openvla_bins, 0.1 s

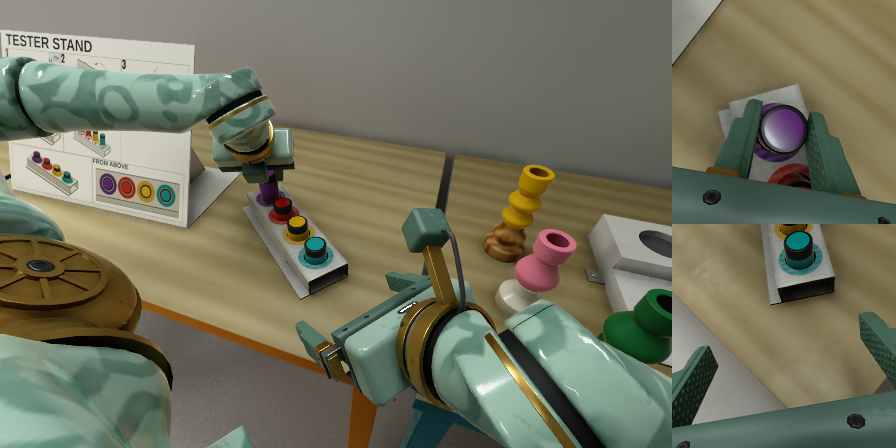R 20 89 346, -41 2 91, 84 -37 39, 108. L -123 -88 569, -4 21 98, 100 -5 5, 33. Base. Head 49 41. Camera 392, 0 -75 -66

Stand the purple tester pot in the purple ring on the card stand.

128 128 128 128 128 128 249 128 132 132 128 128 128 60 128 128 128 128 128
